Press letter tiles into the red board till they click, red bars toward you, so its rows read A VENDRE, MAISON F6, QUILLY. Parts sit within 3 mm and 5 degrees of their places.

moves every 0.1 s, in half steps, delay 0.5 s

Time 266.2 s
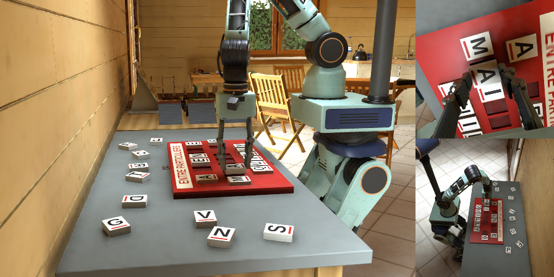C514 R518574508500600500401500488053e533436561

R500516500
R498516500
R498520500
R498522500
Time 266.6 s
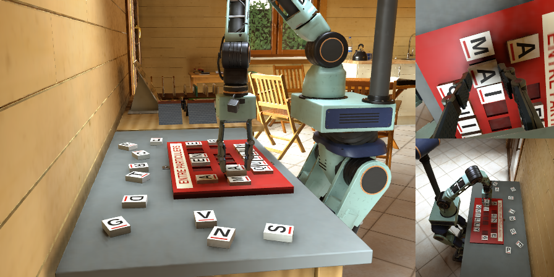C514 R518578507500600500401500487053e531438560

hold
R498520500
R498510500
R500500500
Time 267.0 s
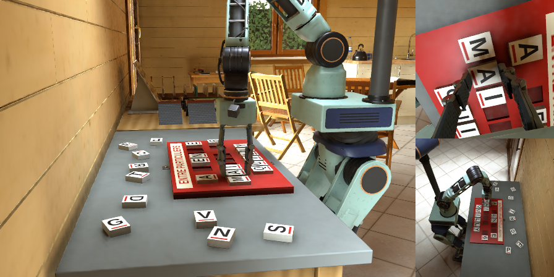C514 R518579508500600500401500487053e530439558

R500498500
hold
hold
R500498500500500500513
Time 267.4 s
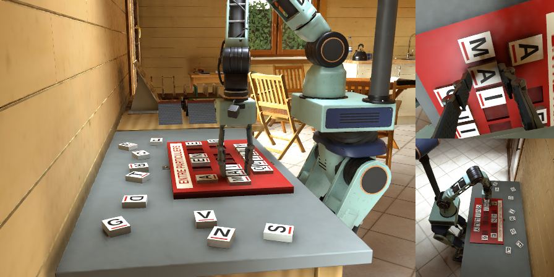C514 R518579508500600500401500487053e530439559

hold
hold
hold
hold
hold
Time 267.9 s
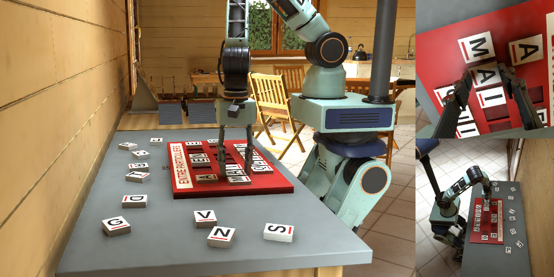C514 R518579508500600500401500487053e530439559

R500494500
R498482500
R502476490500502500500
R507478473500504500500
R510486443500508500500
R516492411500514500500
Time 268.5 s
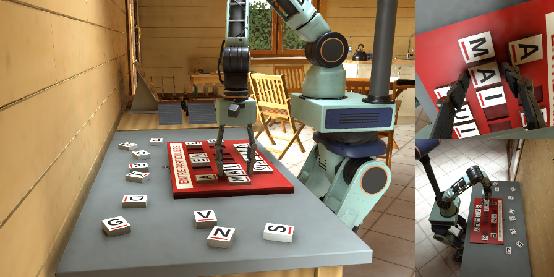C514 R518579508500600500401500487066e531438559

R523496384500518500500
R529498375500518500500e492534419
R527498371500518500500
R526500368498520500500
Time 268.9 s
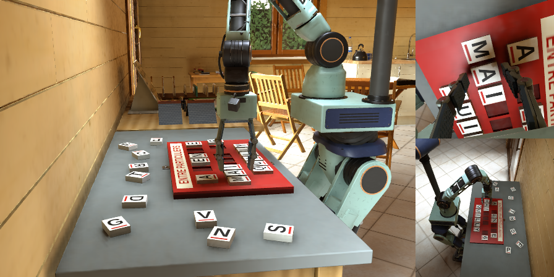C514 R519574501500600500400500491066e533437557

R528500365498520502500
R528502367498520502500
R527504373498520502500
R524506378498518502500e523562419
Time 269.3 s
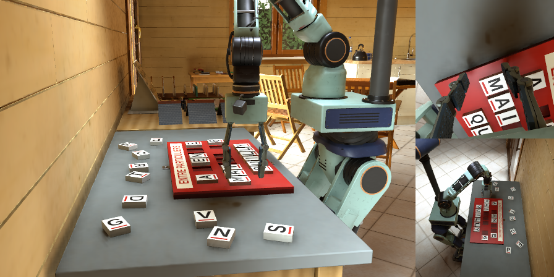C514 R524573478500600500400500502066e531444539

R522508398498514502500
R514512433498510502500
R507510463
R501506486
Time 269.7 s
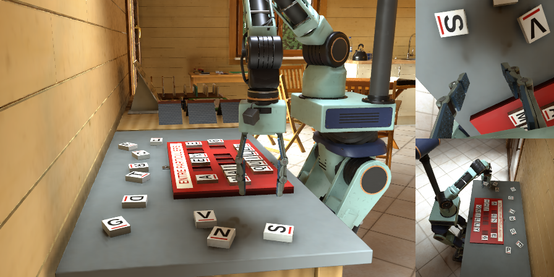C514 R529573449501600500402500518066e535455519

hold
hold
R500500500500500500500
hold
